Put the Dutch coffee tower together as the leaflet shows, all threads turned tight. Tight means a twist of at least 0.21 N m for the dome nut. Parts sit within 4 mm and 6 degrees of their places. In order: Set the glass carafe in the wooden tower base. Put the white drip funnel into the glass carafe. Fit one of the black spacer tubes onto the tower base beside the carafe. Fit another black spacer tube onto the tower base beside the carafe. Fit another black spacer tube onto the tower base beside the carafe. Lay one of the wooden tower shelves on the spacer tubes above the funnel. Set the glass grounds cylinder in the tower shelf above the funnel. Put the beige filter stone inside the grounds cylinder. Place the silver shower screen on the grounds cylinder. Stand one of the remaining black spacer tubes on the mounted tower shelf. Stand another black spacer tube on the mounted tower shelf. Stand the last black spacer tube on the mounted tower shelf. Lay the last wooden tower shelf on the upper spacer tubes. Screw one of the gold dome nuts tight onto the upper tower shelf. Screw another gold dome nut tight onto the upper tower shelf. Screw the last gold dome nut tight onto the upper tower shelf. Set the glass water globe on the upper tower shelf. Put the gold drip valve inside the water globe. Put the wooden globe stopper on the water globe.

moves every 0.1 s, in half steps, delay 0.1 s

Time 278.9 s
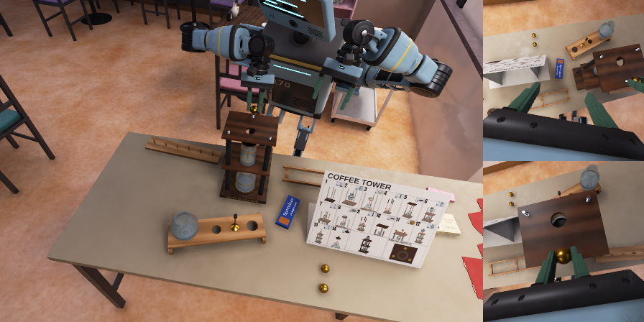C547 R519654449494590458401500514028e461622515 L578634433477591465416500555086e660616449

R498504496
R498504496
R500506496
R500508498
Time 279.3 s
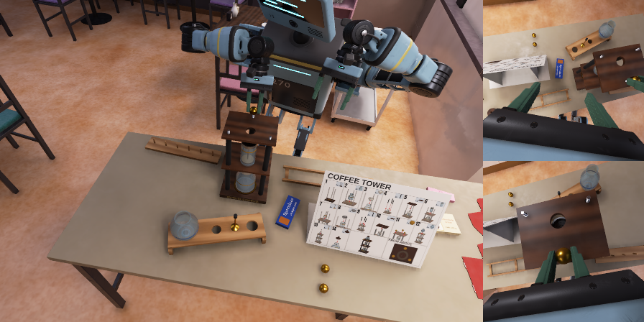C547 R519655448494590458401500514028e461623515 L578634433477591465416500555086e660616449

R500510500
R500510500
R498512500
R500510500
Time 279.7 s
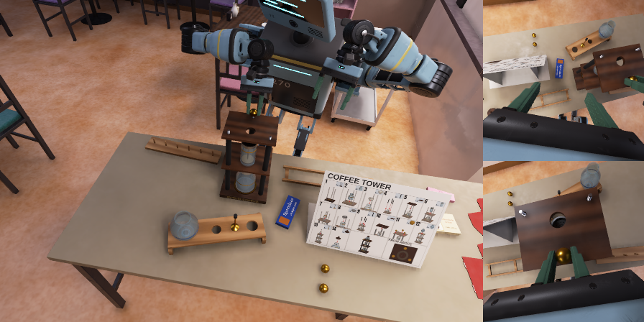C547 R519657448494590458401500514028e461624515 L578634433477591465416500555086e660616449

R500508500
R498506500
R498500500
hold
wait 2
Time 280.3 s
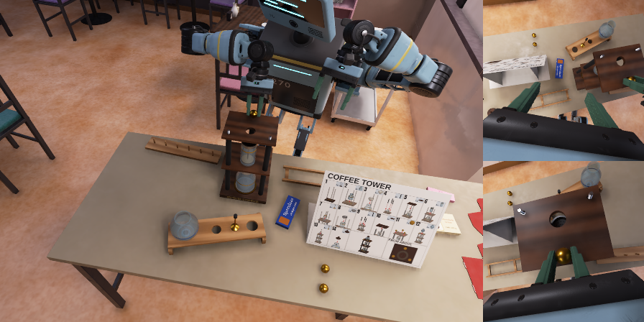C547 R519658448494590458401500514028e460625515 L578634433477591465416500555086e660616449

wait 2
R498498500500500500511
R498498500502500500500
R498500500516500498500
R500502502530500496500
R502502502536500496500
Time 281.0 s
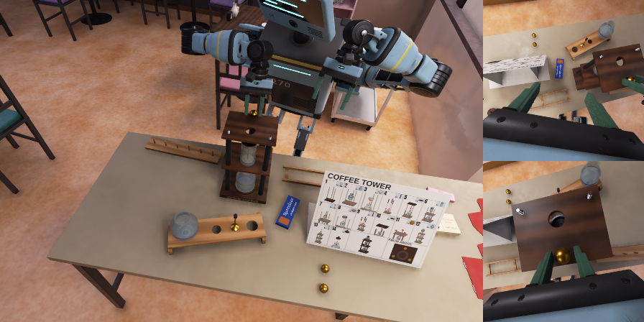C547 R519658448495593462401500514039e461624514 L578634433477591465416500555086e660616449

R502502500538498496500
R502502502538498494500
R500504502536500496500e534494478
R500502502522500498500
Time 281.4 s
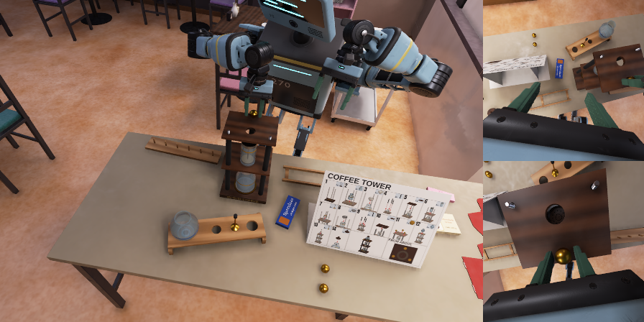C547 R519659448499599490401501514039e468625508 L578634433477591465416500555086e660616449

hold
hold
hold
R500500498500480500500
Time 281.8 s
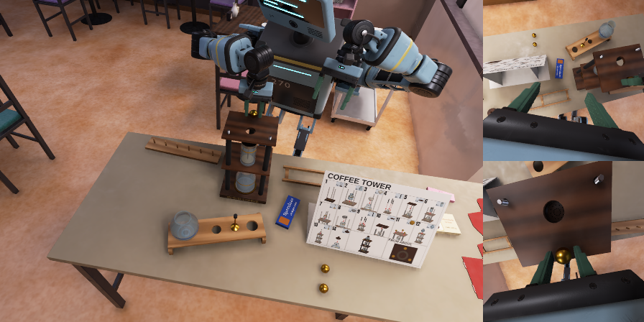C547 R519659448500600500401500514039e471624506 L578634433477591465416500555086e660616449

R500502498500458500500
R500502500498442500500
R500500500498434500500
R500500500500440500500
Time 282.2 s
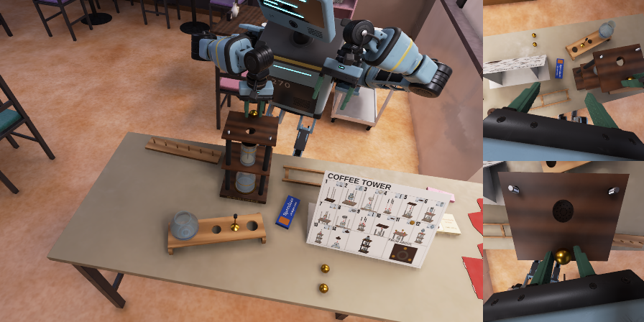C547 R519659448500600499401500486039e471625505 L578634433477591465416500555086e660616449

R500500500500450500500
R500502500500472500500
hold
hold
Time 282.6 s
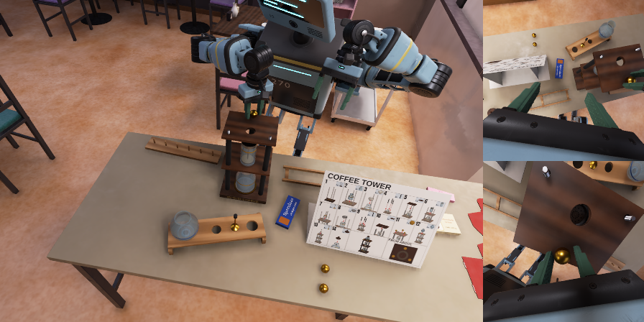C547 R519659448500600499413500451039e471627505 L578634433477591465416500555086e660616449

R500500500500500500500
hold
R500500500500506500486e500494502
R500500500500532500500e502488502
R500500502500562500500
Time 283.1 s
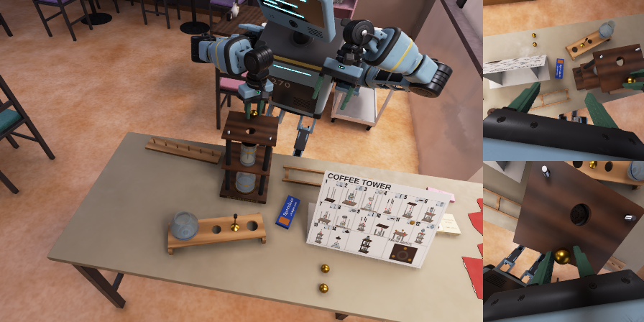C547 R519659448500600499410500456031e471627505 L578634433477591465416500555086e660616449

R498500500500586500500
R498500500502600500500
R498500500500608502495e502480508
R498500500500608502500
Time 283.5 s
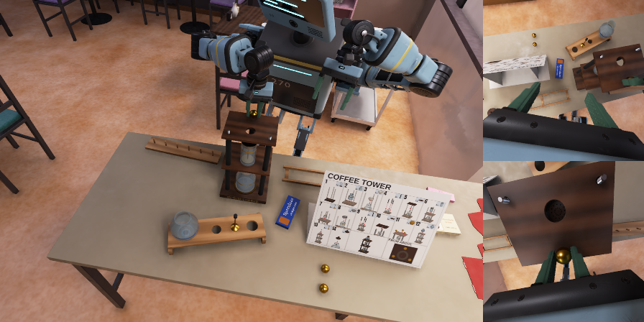C547 R519659448500600500402500522028e471625506 L578634433477591465416500555086e660616449

R498500500502608502500
R498500500502608502500
R498500500500608502500e504478508
R498500500500608502500
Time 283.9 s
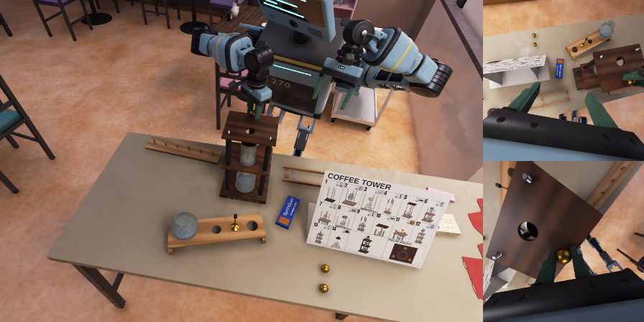C547 R519659449500600500450500587028e471621507 L578634433477591465416500555086e660616449

R498500500502608502500
R500502500502610502500
R500502500500610502500e508476508
R500502500500608502500
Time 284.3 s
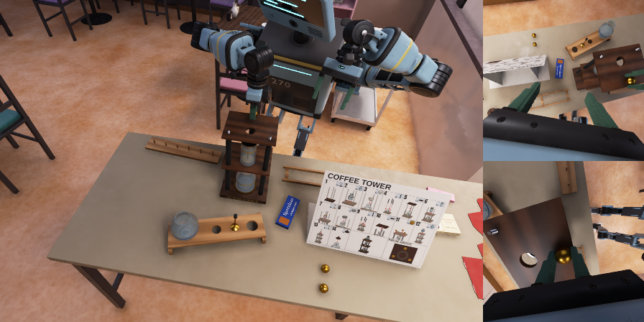C547 R519659449500600500531500595028e472617509 L578634433477591465416500555086e660616449

R500502498502608502500
R500502498502608502500e510478508
R500502498500608500500
R500502498500608502500
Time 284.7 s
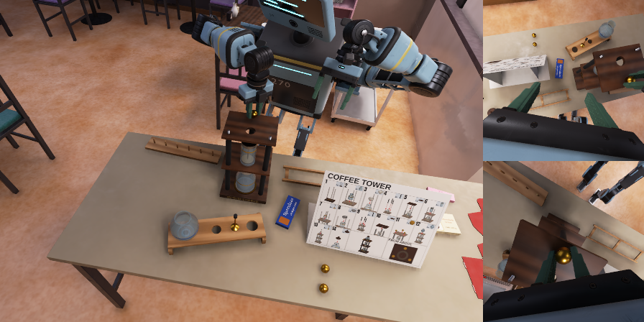C547 R519659449500600501591499542028e474612510 L578634433477591465416500555086e660616449

R500502498500608502500e514474510
R498502498500606502500
R498502498500592502500
R498502498500570502510
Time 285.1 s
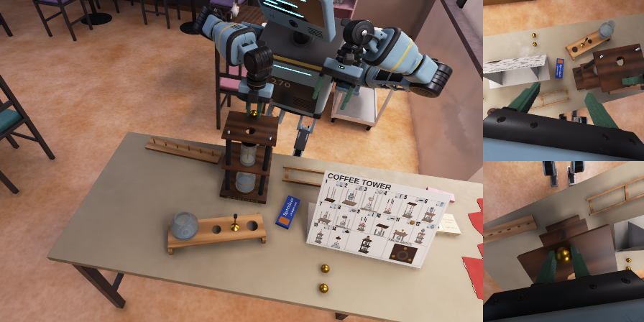C547 R519659449501600500593499463028e476606513 L578634433477591465416500555086e660616449

R498502498500512500500
R500500500500452500500
R500500500500416500500e494516492
R500498500500398500500
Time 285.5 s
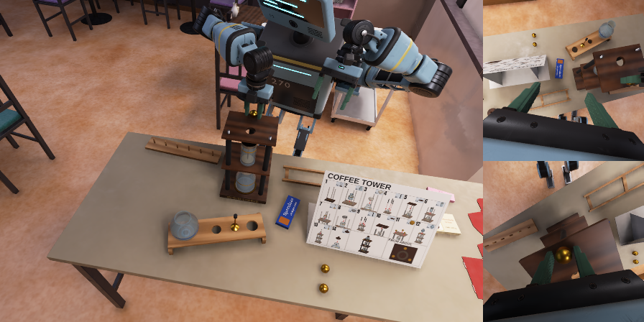C547 R519660448501600500595499468038e476606513 L578634433477591465416500555086e660616449

R500500500500392498500
R500500500500392498500
R500500500498392498500e492518492
R500500500498392498500
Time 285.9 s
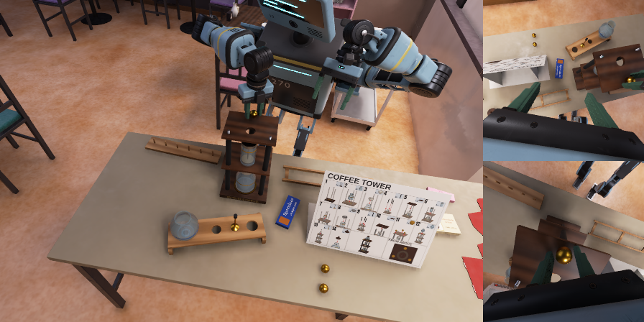C547 R519660448500600501588499548038e474612511 L578634433477591465416500555086e660616449

R500500500500392500500
R500502500500392500500
R500500500500392498500e494516494
R500500500500392498500
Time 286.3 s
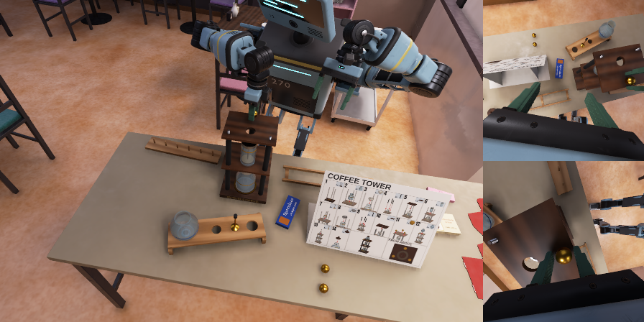C547 R519660448500600501524500597038e473616509 L578634433477591465416500555086e660616449

R500500500498392500500
R500500500498392500500
R498500500500392498500
R500500500500392498500e498514494
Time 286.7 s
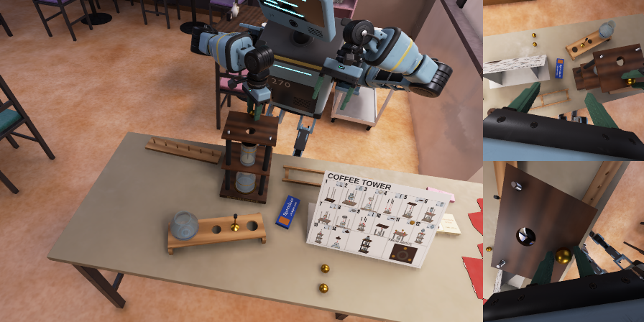C547 R519659449500600500445500583038e471620507 L578634433477591465416500555086e660616449

R500500498500392500500
R500500500500392500500
R500500500500392500500
R500500500500394500500e500510496
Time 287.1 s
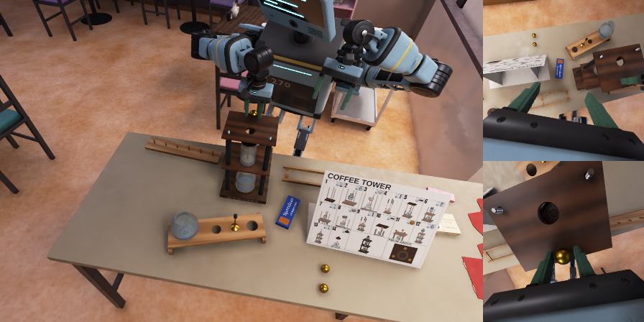C547 R519660448500600500401500515038e471624506 L578634433477591465416500555086e660616449

R500500500500406498500
R500500500500426498500
R500500500498458500500
R500502500500486500500
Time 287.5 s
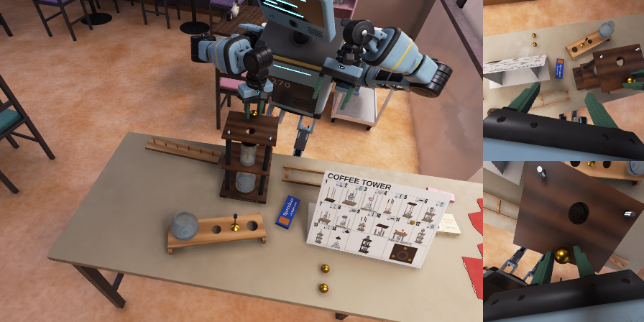C547 R519660448501600500411500453038e471627505 L578634433477591465416500555086e660616449

R500500500500498500500
hold
R500500500500506500487
R500500500500532500500
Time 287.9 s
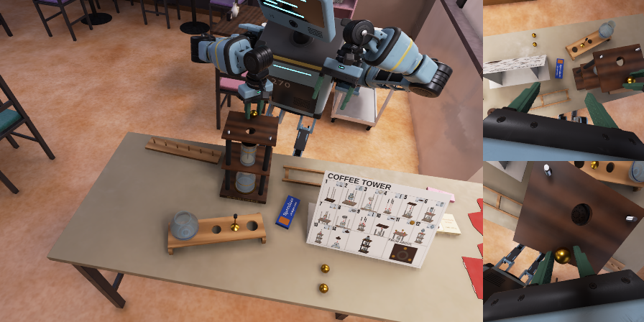C547 R519660448501600499413500451038e470627505 L578634433477591465416500555086e660616449

R500500500500562500500
R498500498500586502495
R498500498502602502500e502480508
R498500498500610502500
